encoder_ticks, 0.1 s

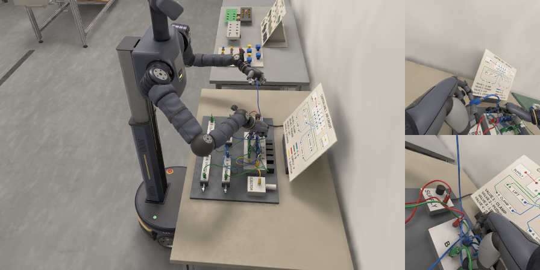R joints 56 38 -86 104 32 -47 46, 510 -53 76, 3 6 -100, 82 57 6, 26, tips 16 18 106, 16 75 108, 7 43 74, -10 41 65, -22 39 59. L joints -8 39 4 109 95 -44 21, 483 222 202, 9 -94 -33, -99 -11 2, 2, tips 18 -34 107, 20 -57 108, 7 -45 63, -10 -43 56, -22 -42 51. Torso joints 780. Base. Camera 508 -1379 1250, -16 73 -66, 98 17 -4
2682,2478,1069,3232,2415,1508,2575,26,16,18,106,16,75,108,7,43,74,-10,41,65,-22,39,59,1952,2492,2092,3287,3132,1548,2285,2,18,-34,107,20,-57,108,7,-45,63,-10,-43,56,-22,-42,51,780,0,0,2048

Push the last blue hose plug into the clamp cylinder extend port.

2689,2483,1073,3244,2425,1499,2573,47,14,-1,119,15,86,124,7,43,74,-10,40,66,-22,39,59,1952,2492,2092,3287,3131,1548,2285,1,18,-42,102,20,-48,102,7,-45,62,-10,-42,56,-22,-42,51,780,0,0,2048
